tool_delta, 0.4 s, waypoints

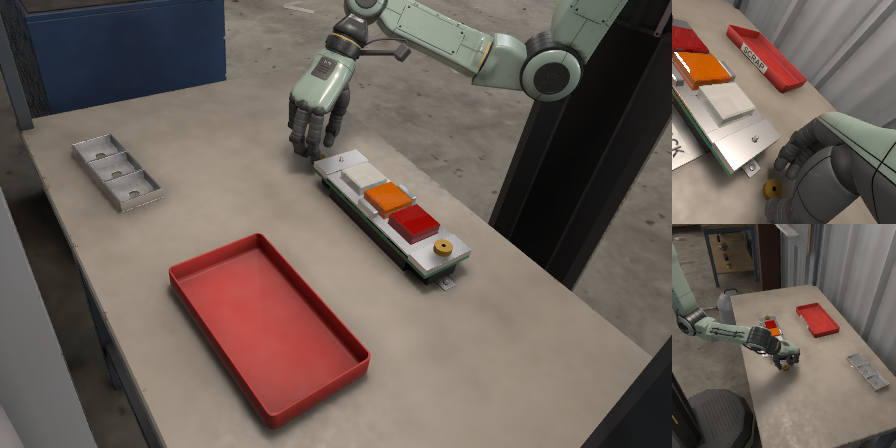R 27 557 862, 0 100 0, -58 0 -81, 35, tips 19 29 149, 31 84 150, 8 83 150, -13 48 79. Base. Camera 597, 7 65 75, 99 -10 0

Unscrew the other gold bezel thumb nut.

R520507449500500502499t500500500i500500500m500500500r500500501 B500500500
